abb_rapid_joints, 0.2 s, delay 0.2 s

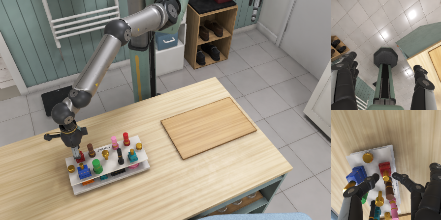R joints 36 118 -120 47 -24 64 -65, -116 -872 123, -2 3 -100, -49 87 4, 29, tips 0 -24 145, 23 97 134, 0 23 146, -23 98 133. L joints 143 10 -118 97 -67 50 -96, 484 29 315, 0 0 -100, 0 -100 0, 126, tips 0 76 145, 23 -74 147, 0 -74 147, -23 -74 147. Torso joints 724. Base. Camera 378 -1441 1122, -16 65 -75, 97 24 0
T_ROB_R: MoveAbsJ [36.0,117.5,-119.9,47.1,-24.2,64.4,-64.9], vmax, fine, tool0;
T_ROB_R: g_MoveTo 29.2;
T_ROB_R: Set_thumb [0.0,-24.3,144.5];
T_ROB_R: Set_index [23.0,96.6,133.6];
T_ROB_R: Set_middle [0.0,22.6,146.1];
T_ROB_R: Set_ring [-23.0,97.9,133.4];
T_ROB_L: MoveAbsJ [142.9,10.1,-118.5,96.8,-66.8,49.6,-96.5], vmax, fine, tool0;
T_ROB_L: g_MoveTo 126.1;
T_ROB_L: Set_thumb [0.0,75.7,144.9];
T_ROB_L: Set_index [23.0,-74.1,146.5];
T_ROB_L: Set_middle [0.0,-74.1,146.5];
T_ROB_L: Set_ring [-23.0,-74.1,146.5];
Set_torso [724.3];
Set_base [0.0,0.0,0.0];

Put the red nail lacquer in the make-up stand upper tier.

T_ROB_R: MoveAbsJ [27.6,121.8,-111.7,51.4,-25.6,66.0,-64.4], vmax, fine, tool0;
T_ROB_R: g_MoveTo 30.7;
T_ROB_R: Set_index [23.0,102.2,128.9];
T_ROB_R: Set_middle [0.0,23.6,146.1];
T_ROB_R: Set_ring [-23.0,102.0,130.0];
T_ROB_L: MoveAbsJ [142.9,10.2,-118.5,96.7,-66.8,49.6,-96.5], vmax, fine, tool0;
Set_base [-0.1,0.0,0.0];
